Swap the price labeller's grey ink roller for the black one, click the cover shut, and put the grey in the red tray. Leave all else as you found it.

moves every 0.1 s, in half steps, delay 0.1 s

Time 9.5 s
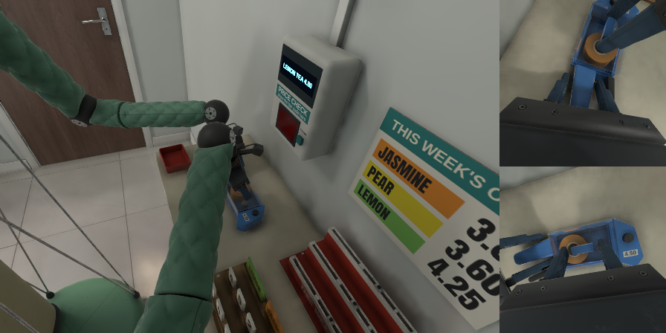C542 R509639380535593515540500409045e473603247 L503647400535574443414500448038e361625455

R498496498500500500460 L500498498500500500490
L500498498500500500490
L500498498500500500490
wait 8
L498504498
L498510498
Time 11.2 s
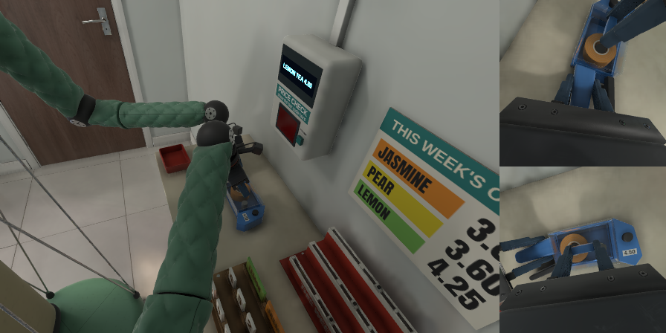C542 R509638380535592515540499409039e474603248 L503647400536573441414500449035e361626455

R500482498
R500478498
R500472498 L498516498
R498468498 L498512498
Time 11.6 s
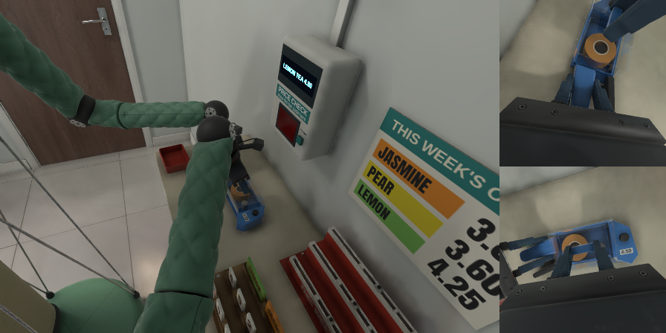C542 R509634379535592515540500409039e475602248 L503647400536572441414500449035e361626455

R498470498 L498506498
R498474500 L498502498
R498480500 L498500498
hold
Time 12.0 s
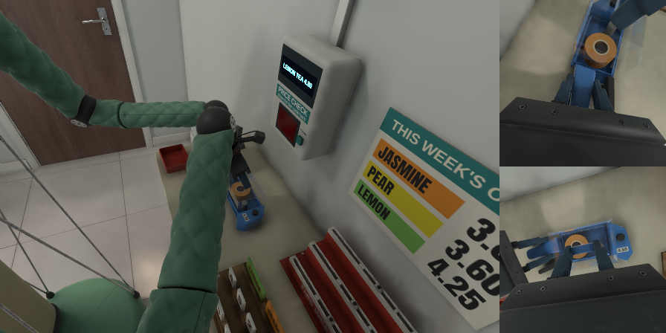C542 R509629380535593515540500409039e476601248 L503647400535574442414500449035e361626455

hold
hold
L498496498500500500500
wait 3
R506494478 L498496498500500500510
